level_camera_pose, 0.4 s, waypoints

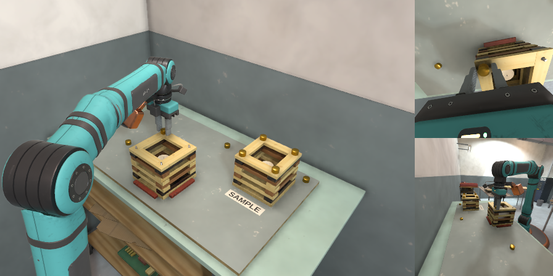R -141 627 960, 0 100 0, 79 0 -62, 33. Base. Camera 789, 1 57 82, 100 -2 0
R465657490500600500579500438033 B500500500

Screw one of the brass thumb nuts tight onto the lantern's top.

R465657490500600500589500455033
